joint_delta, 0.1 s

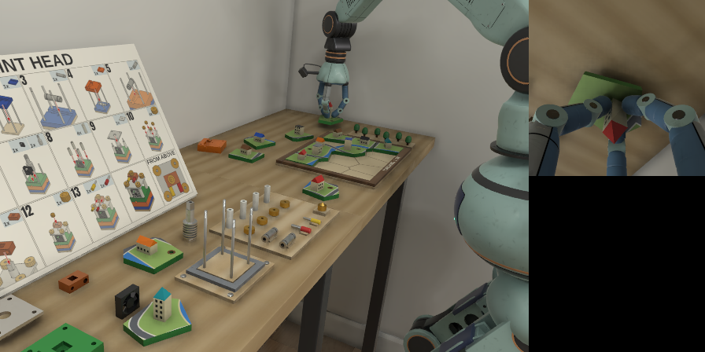R joints 31 47 76 6 50 50, 500 -317 42, 0 0 -100, 9 -100 0, 14, tips 0 -15 146, 13 7 146, -13 8 147. Torso joints 269. Base. Camera -28 1026 380, 45 -82 -36, -86 -50 7

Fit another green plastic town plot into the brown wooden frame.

R506456510497536509487t500507497i491495495m510495495 B500500500
